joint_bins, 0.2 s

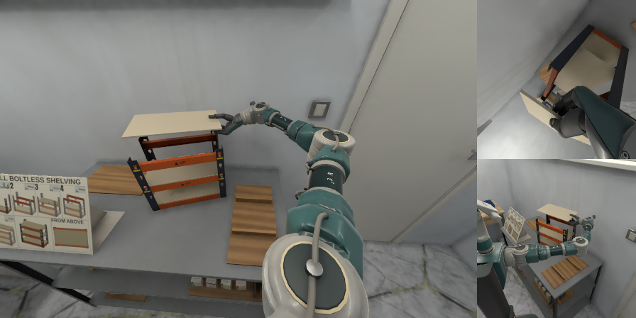R joints 84 90 -84 63 -20 60 -85, 548 -578 391, 78 53 33, 33 10 -94, 1, tips 15 40 124, 21 56 124, 3 55 124, -13 54 120, -27 57 109. Torso joints 727. Base. Head -58 36. Camera 98 -82 663, 42 -68 -60, -85 -53 0

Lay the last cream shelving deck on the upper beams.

121 131 124 137 138 119 119 0 128 128 128 128 128 128 128 128 128 128 128 128 128 128 128 128 128 128 128 128 128
